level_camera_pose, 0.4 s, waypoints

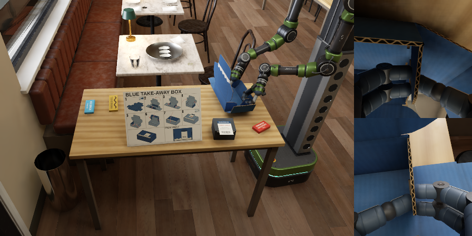R 346 1137 1695, -65 76 -4, -14 -6 99, 0, tips 0 -7 127, 12 8 129, -12 7 130. L 462 1111 1479, -60 78 -19, 24 -5 -97, 0, tips 0 9 130, 12 -9 131, -12 -8 131. Base. Camera 1173, 2 65 76, 100 -3 0
R586784674435576496486494599000t500500500i500500500m500500500 L616778620440578481524495403000t500500500i500500500m500500500 B500500500

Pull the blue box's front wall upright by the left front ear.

R587786674436577496486494599000t500508496i500491496m500487489 L610782619460590485523494403000t500487490i500510494m500509494
